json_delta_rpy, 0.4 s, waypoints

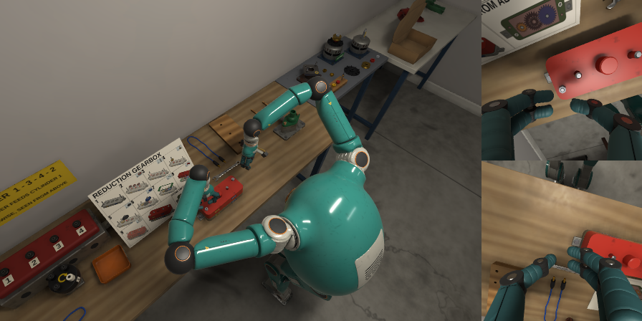R 419 25 148, 0 2 -100, -30 95 2, 16, tips 0 -17 146, 12 16 147, -12 16 146. L 403 297 114, -1 0 -100, -39 -92 1, 22, tips 0 20 130, 12 -19 131, -12 -19 131. Base. Camera -86 577 1195, 42 -41 -81, -68 -73 2

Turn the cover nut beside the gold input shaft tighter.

{"right": {"position": {"x": -27.9, "y": -99.7, "z": 19.1}, "rotation": {"roll": -0.5, "pitch": 0.0, "yaw": 1.4}, "thumb": {"thumb_x": 0.0, "thumb_y": 0.1, "thumb_z": -0.1}, "index": {"index_x": 0.0, "index_y": 0.3, "index_z": -0.4}, "middle": {"middle_x": 0.0, "middle_y": 0.6, "middle_z": 0.3}}, "left": {"position": {"x": 5.6, "y": -4.3, "z": -30.4}, "rotation": {"roll": -0.1, "pitch": -0.8, "yaw": 2.7}, "thumb": {"thumb_x": 0.0, "thumb_y": -0.1, "thumb_z": 0.1}, "index": {"index_x": 0.0, "index_y": -0.3, "index_z": 0.1}, "middle": {"middle_x": 0.0, "middle_y": -0.1, "middle_z": 0.2}}, "base": {"forward": 0.1, "left": 0.2, "turn_left": 0.0}}
